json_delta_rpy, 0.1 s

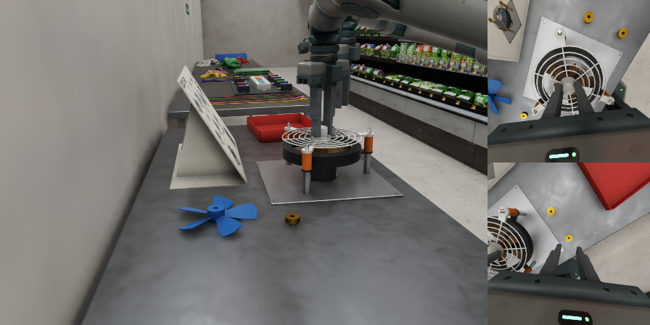R 542 -234 976, 0 0 -100, -34 -94 0, 38. L 570 -9 947, 0 0 -100, -63 -78 0, 29. Camera 469 959 1189, 29 -90 -32, -96 -29 -3

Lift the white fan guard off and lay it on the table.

{"left": {"position": {"x": 0.1, "y": -0.1, "z": 6.0}, "grip": 0.00}}
